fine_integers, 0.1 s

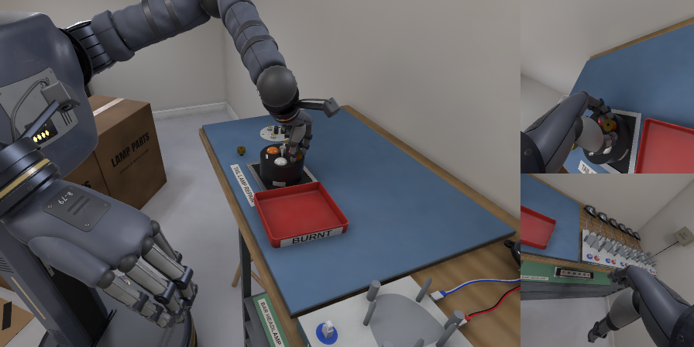R 430 -262 208, 0 0 -100, 100 0 0, 96, tips 15 -12 123, 21 106 124, 4 106 125, -13 107 122, -28 104 102. L 577 196 105, 0 -1 -100, -31 -95 1, 25, tips 14 -26 124, 24 -66 126, 5 -66 125, -10 -43 56, -22 -42 50. Base. Camera 595 -430 497, -14 79 -59, 98 18 1
43013,-26208,20767,-22206,-22216,6,9600,1495,-1204,12306,2111,10566,12424,395,10633,12532,-1254,10669,12162,-2814,10436,10222,57736,19597,10504,30959,-4931,-43,2458,1439,-2646,12393,2400,-6618,12557,541,-6590,12533,-977,-4263,5565,-2200,-4211,5040,0,0,0

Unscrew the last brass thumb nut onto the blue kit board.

43037,-26195,20780,-22213,-22222,7,9600,1492,-1200,12307,2112,10562,12425,393,10631,12533,-1256,10666,12164,-2815,10434,10224,57607,19608,10491,29064,-11772,-69,2500,1448,-2593,12398,2401,-6718,12557,541,-6690,12533,-977,-4063,5865,-2200,-4111,5141,-5,-3,0
